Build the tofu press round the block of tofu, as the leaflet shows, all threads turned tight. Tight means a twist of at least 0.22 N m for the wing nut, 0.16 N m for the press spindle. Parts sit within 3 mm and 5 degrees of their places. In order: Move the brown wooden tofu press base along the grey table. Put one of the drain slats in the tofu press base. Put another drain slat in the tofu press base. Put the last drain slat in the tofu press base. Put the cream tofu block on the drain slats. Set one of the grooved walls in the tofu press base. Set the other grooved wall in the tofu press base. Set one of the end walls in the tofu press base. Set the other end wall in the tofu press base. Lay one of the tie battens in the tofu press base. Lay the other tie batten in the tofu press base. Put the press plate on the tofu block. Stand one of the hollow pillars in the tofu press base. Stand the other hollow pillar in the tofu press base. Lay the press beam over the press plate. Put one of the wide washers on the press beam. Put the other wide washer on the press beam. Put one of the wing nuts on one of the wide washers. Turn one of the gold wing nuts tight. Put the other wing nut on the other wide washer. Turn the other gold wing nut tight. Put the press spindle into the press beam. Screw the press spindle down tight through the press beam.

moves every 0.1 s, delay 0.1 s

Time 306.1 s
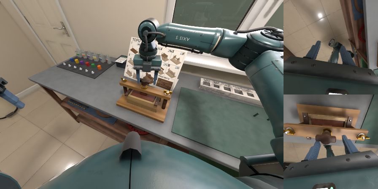C547 R505575340500600499599499489067e574525311 L386567294500600500587500549060e364537227

R508501514
R503500504
R500500500
hold
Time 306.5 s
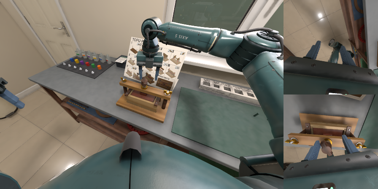C547 R508575347500600499599500489067e574526311 L386567294500600500587500549060e364537227

R503500501
R511501505
R520501507
R524501499
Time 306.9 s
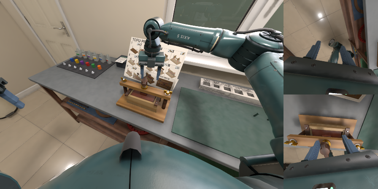C547 R511575348500600499599500489067e575526311 L386567294500600500587500549060e364537227

R523501488
R516501478501500500500e523496491
R507501472
R497501469
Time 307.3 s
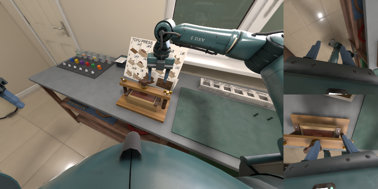C547 R519576340500600501599500489067e587525306 L386566294500600500587500549060e364537227

R489500472
R480500480
R475501489499500500500
R475501501
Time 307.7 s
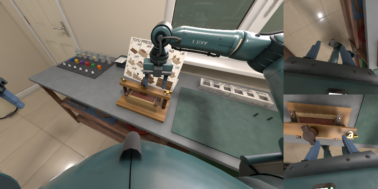C547 R512576331500600500599500488067e583525308 L386566294500600500587500549060e363537227

R478501513
R484501523
R492501529
R503501531
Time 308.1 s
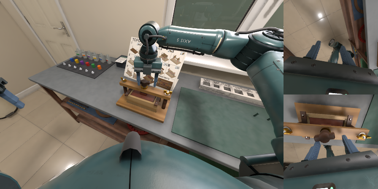C547 R505577338500600499599500489067e576525310 L386566294500600500587500549060e364537227

R512501528
R520502520
R524501510
R525501498
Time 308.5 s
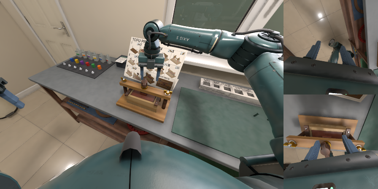C547 R512577349500600499599500488067e577527310 L386567294500600500587500549060e364537227

R522501487
R516501478
R508500472
R497500470
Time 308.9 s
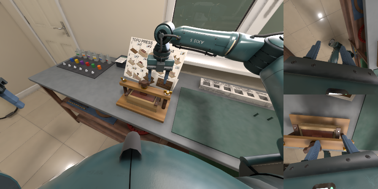C547 R519578342500600500599500488067e585527307 L386566294500600500587500549060e363537227

R488501472
R480501480
R475501490
R472501502
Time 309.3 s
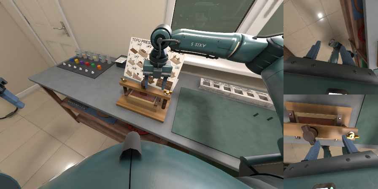C547 R513578332500600500599500488067e586526307 L386566294500600500587500549060e363537227

R472501513
R479501523
R489502526
R496501517
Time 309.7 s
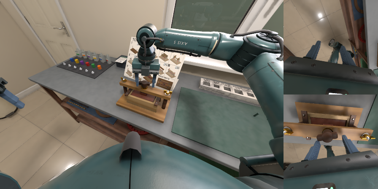C547 R503578338500600499599500489067e574527311 L386566294500600500587500549060e364537227

hold
hold
hold
R500500500500477500500
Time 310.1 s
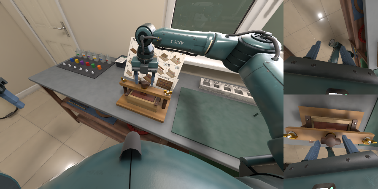C547 R502578341500600500599500489067e572527312 L386566294500600500587500549060e364537227

R500500501500454500500e499499500
R500500501501447500500
R500500500501447500500
R500500500500446500500
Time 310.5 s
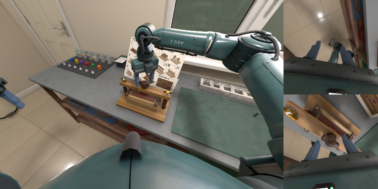C547 R502578341500600500586500551067e572527312 L386566294500600500587500549060e364537227

R500500500500447500500
R500500500500447500500
R500500500500446500500
R500500500500446500500
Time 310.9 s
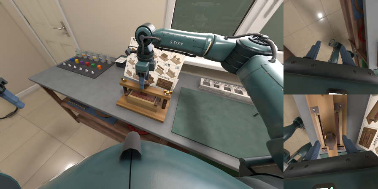C547 R502578342501600500522500598067e572529312 L386566294500600500587500549060e364537227

R500500500500446500500
R500500500500446500500
R500500500500446500500
R500500500500446500500
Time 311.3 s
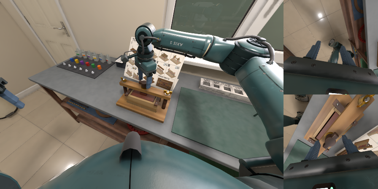C547 R502578342501600500443500582067e571530312 L386566294500600500587500549060e364537227

R500500500500450500500
R500500500500469500500
R500500500500490500500
hold
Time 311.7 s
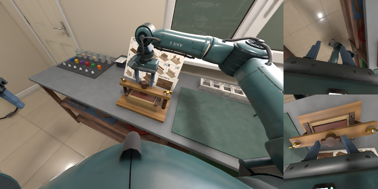C547 R502578342501600500407501537067e571531312 L386566294500600500587500549060e364537227

hold
R500500500500500500460
R500500500500500500460
R500500500500500500460
R500500500500500500490
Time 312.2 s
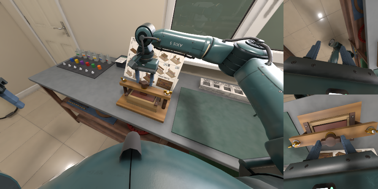C547 R502578341501600500407501537058e571531312 L386566294500600500587500549060e364537227

R500500500500500500490
R500500500500500500490
R500500500500512500500
R500500500500534500500
R501501500500549500500e502495499
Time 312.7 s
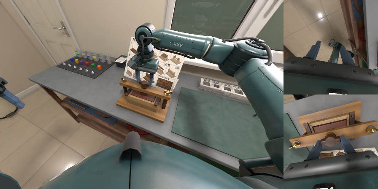C547 R502578341501600500410501544057e571531312 L386566294500600500587500549060e364537227

R501501500500553500500
R501501499500555500500
R501501499500555500500
R500500499500554500500
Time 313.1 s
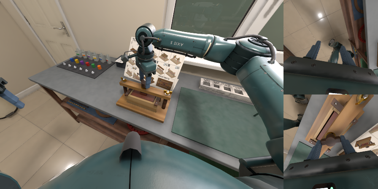C547 R503579341500600500478500597057e572529312 L386566294500600500587500549060e364537227

R500500499500554500500
R500500499500554500500
R500500498500554500500
R500500498499547500500
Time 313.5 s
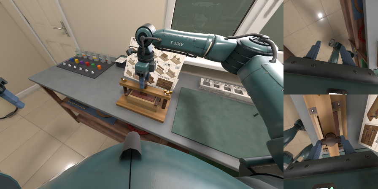C547 R503579341500600500556500583057e572528312 L386566294500600500587500549060e364537227

R500500499499537500500
R499500499500529500500
R499500499500526500500
R499500499499525500500
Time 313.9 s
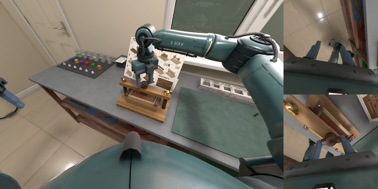C547 R502579341500600500591499541057e572528312 L386566294500600500587500549060e364537227

R499500498499526500500
R499500499500526500500
R499500499500526500500e501496499
R499500499500521500500
